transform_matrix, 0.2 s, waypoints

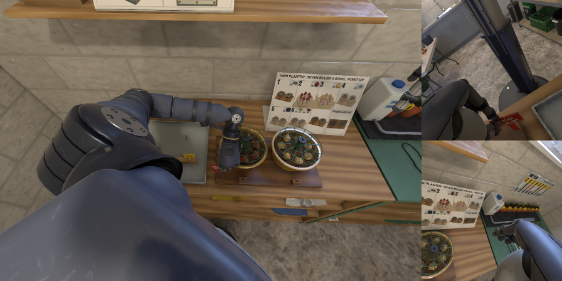R 553 -28 539, 0 0 -100, 100 0 0, 96, tips 15 -12 123, 21 106 124, 4 106 125, -13 107 122, -28 104 102. L 320 224 123, -9 5 -100, 72 69 -3, 0, tips 15 -38 124, 17 -50 125, 6 -45 63, -10 -42 56, -22 -42 51. Base. Head 46 57. Camera 98 51 762, 37 39 -84, 73 -69 0
right matrix: 0.000 1.000 0.000 0.553 1.000 0.000 -0.001 -0.028 -0.001 0.000 -1.000 0.539; gripper: 0.096; thumb: 0.015 -0.012 0.123; index: 0.021 0.106 0.124; middle: 0.004 0.106 0.125; ring: -0.013 0.107 0.122; little: -0.028 0.104 0.102
left matrix: -0.685 0.723 -0.085 0.320 0.722 0.690 0.052 0.224 0.096 -0.026 -0.995 0.123; gripper: 0.000; thumb: 0.015 -0.038 0.124; index: 0.017 -0.050 0.125; middle: 0.006 -0.045 0.063; ring: -0.010 -0.042 0.056; little: -0.022 -0.042 0.051
base: 0.000 0.000 0.000
head: 0.811 1.000

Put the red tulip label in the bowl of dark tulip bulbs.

right matrix: 0.000 1.000 0.000 0.553 1.000 0.000 0.000 -0.028 0.000 0.000 -1.000 0.539
left matrix: -0.706 0.705 -0.062 0.352 0.704 0.709 0.051 0.174 0.080 -0.008 -0.997 0.125; thumb: 0.018 -0.049 0.120; index: 0.019 -0.039 0.121; ring: -0.011 -0.043 0.056; little: -0.021 -0.041 0.051
head: 0.809 1.000
